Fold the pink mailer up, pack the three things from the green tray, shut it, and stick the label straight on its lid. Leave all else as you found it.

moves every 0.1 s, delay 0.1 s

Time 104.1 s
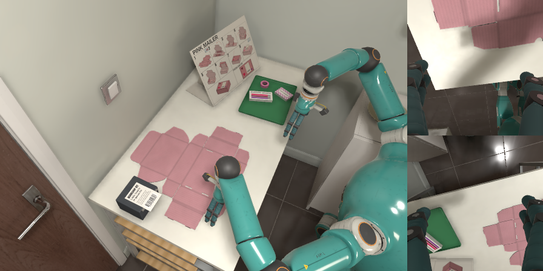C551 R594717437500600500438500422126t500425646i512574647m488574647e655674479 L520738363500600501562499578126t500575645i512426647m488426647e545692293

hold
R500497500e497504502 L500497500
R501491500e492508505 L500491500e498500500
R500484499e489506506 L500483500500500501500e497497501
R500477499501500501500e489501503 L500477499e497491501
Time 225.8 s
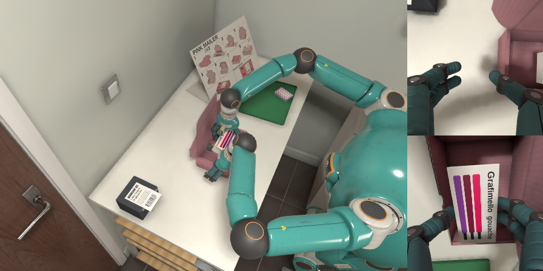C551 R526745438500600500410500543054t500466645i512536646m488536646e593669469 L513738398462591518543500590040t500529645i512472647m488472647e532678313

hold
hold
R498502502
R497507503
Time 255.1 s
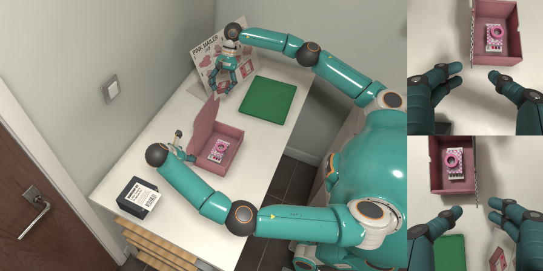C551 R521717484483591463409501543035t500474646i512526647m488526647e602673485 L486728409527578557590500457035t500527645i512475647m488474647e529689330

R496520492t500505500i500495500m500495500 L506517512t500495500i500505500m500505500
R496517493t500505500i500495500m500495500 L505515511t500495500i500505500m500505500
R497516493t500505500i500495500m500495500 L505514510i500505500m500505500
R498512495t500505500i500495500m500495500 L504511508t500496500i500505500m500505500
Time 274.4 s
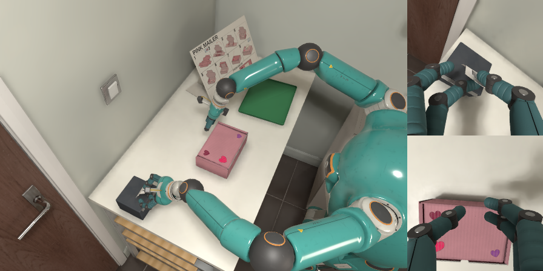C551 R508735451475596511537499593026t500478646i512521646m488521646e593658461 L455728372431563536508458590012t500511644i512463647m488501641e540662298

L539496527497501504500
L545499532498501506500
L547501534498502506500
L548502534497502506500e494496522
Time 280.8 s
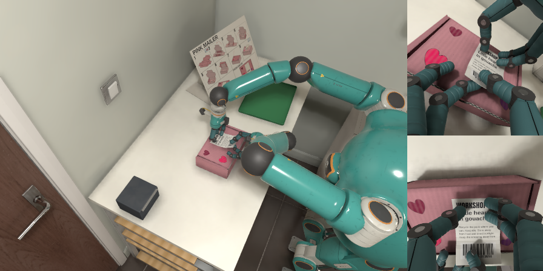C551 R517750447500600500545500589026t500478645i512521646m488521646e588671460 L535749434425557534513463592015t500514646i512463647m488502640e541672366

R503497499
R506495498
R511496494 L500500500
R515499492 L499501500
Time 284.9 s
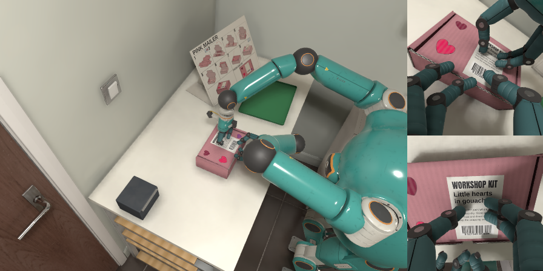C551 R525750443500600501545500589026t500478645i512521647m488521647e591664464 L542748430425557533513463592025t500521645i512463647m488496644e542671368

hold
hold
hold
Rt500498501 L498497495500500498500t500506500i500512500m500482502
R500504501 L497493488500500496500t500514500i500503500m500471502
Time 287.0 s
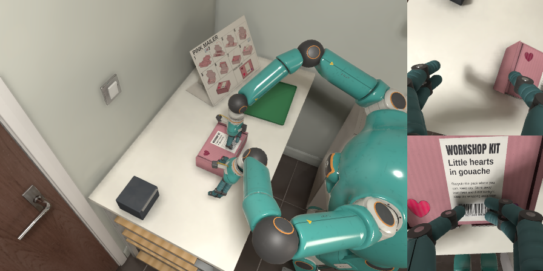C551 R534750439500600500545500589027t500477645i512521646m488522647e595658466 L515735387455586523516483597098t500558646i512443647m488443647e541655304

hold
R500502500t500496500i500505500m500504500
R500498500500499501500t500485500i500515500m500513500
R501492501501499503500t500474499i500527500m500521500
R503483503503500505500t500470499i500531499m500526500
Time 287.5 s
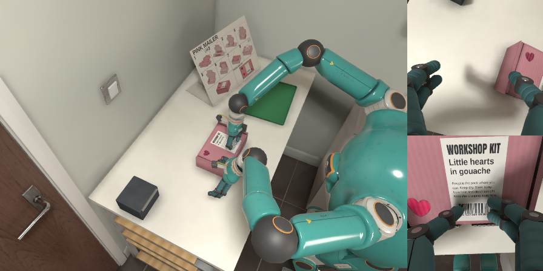C551 R534750439499600501545500589041t500470646i512528646m488528647e595657466 L515735387455587522516483597098t500558646i512443647m488443647e541655304

R507479507503500506500t500475500i500526500m500526500
R514481517503500506500t500485500i500515500
R520486528503500505500i500506500 L500500500
R523487534502500505500t500498500
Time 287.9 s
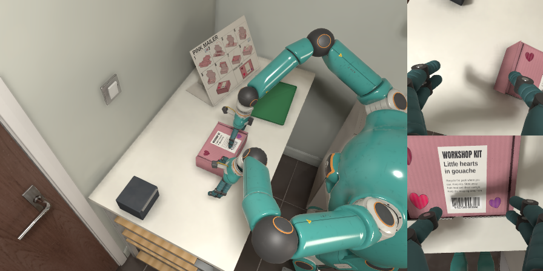C551 R538742444490599505545500589097t500442645i512557647m488555647e601649469 L515735387455587522516483597098t500558646i512443647m488443647e541655304

R525487535502500505500e534490531
R525487534503500505500e536499536
R525488534503500504500e538501534
R525488535502500504500e540504532 Le500498501
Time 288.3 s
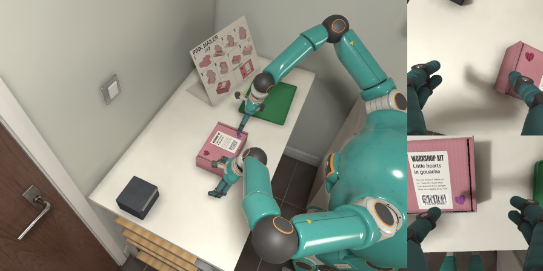C551 R548736459482598509545500589099t500441645i512557647m488557647e616644482 L515735387455587522516483597098t500558646i512443647m488443647e541655304

R524488534503500504500e540504528
R520490528502500504500
R515494520502500503500
R507496510
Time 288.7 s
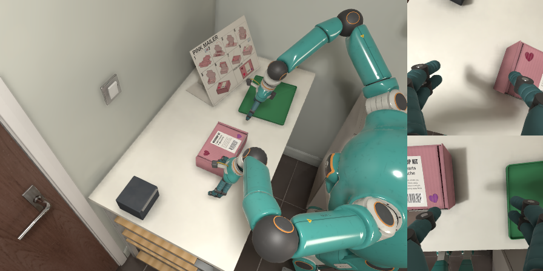C551 R557732473476596511545501590099t500441645i512557647m488557647e632646494 L515735387455587522516483597098t500558646i512443647m488443647e541655304

Re503504504
hold
hold
hold
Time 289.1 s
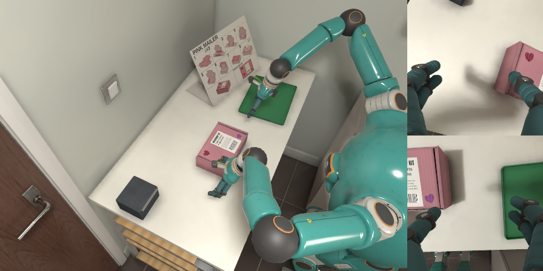C551 R558731474475596512545500590099t500441645i512557647m488557647e636647497 L515735387455587522516483597098t500558646i512443647m488443647e541654304

hold
hold
hold
hold
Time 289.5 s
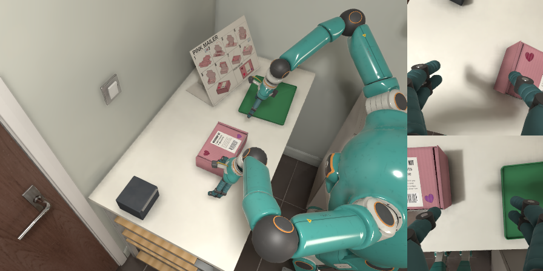C551 R558731474475596512545500590099t500441645i512557647m488557647e635647497 L515735387455587522516483597098t500558646i512443647m488443647e541654305

hold
hold
hold
hold
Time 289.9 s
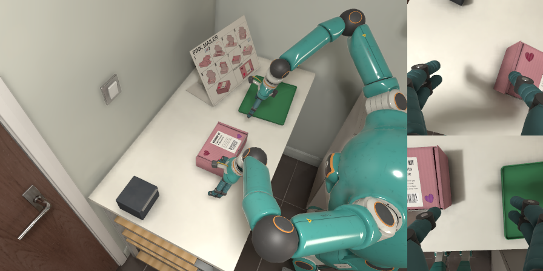C551 R558731474475596512545500589099t500441645i512557647m488557647e635647497 L515735387455587522516483597098t500558646i512443647m488443647e541654305

done
